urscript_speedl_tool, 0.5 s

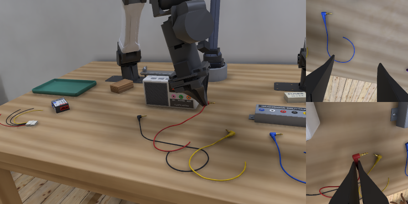R 94 257 564, 22 96 -16, 92 -27 -30, 6. L 298 192 412, -1 100 -4, 94 -1 -35, 75. Camera 318, -4 40 91, 100 10 0

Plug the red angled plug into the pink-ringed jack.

speedl(in_tool([-0.007, -0.063, -0.030, -0.03, 0.25, -1.19]), a=5) # right
rq_move(252) # right
speedl(in_tool([0.000, 0.000, 0.000, 0.00, 0.00, 0.00]), a=5) # left
rq_move(0) # left
